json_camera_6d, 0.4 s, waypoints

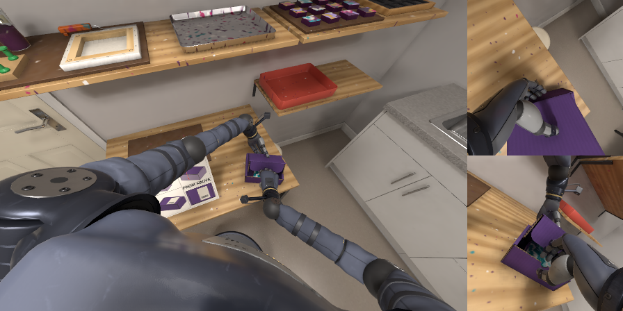R 137 114 760, 3 17 98, 8 -98 17, 22, tips 15 28 124, 21 66 125, 4 65 125, -12 66 121, -27 68 109. L 171 -9 828, 51 85 11, -6 17 -98, 78, tips 14 -1 125, 21 -94 125, 4 -94 125, -13 -93 122, -27 -94 107. Base. Head 22 58. Camera 795, 0 -53 -85
{"right": {"position": [0.137, 0.114, 0.760], "rotation": [-0.996, -0.076, 0.045, 0.082, -0.982, 0.168], "gripper": 0.022, "thumb": [0.015, 0.028, 0.124], "index": [0.021, 0.066, 0.125], "middle": [0.004, 0.065, 0.125], "ring": [-0.012, 0.066, 0.121], "little": [-0.027, 0.068, 0.109]}, "left": {"position": [0.171, -0.009, 0.828], "rotation": [0.856, -0.498, -0.138, -0.061, 0.166, -0.984], "gripper": 0.078, "thumb": [0.014, -0.001, 0.125], "index": [0.021, -0.094, 0.125], "middle": [0.004, -0.094, 0.125], "ring": [-0.013, -0.093, 0.122], "little": [-0.027, -0.094, 0.107]}, "base": [0.000, 0.000, 0.000], "head": [0.383, 1.014]}

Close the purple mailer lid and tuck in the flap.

{"right": {"position": [0.138, 0.120, 0.764], "rotation": [-0.995, -0.083, 0.050, 0.086, -0.994, 0.066], "gripper": 0.024, "thumb": [0.015, 0.028, 0.124], "index": [0.022, 0.067, 0.125], "middle": [0.004, 0.067, 0.126], "ring": [-0.012, 0.067, 0.122], "little": [-0.027, 0.068, 0.109]}, "left": {"position": [0.171, -0.002, 0.828], "rotation": [0.853, -0.482, -0.202, -0.068, 0.281, -0.957], "gripper": 0.078, "thumb": [0.014, -0.001, 0.124], "index": [0.021, -0.094, 0.125], "middle": [0.004, -0.094, 0.125], "ring": [-0.013, -0.091, 0.122], "little": [-0.028, -0.095, 0.107]}, "base": [0.000, 0.000, 0.000], "head": [0.383, 1.013]}
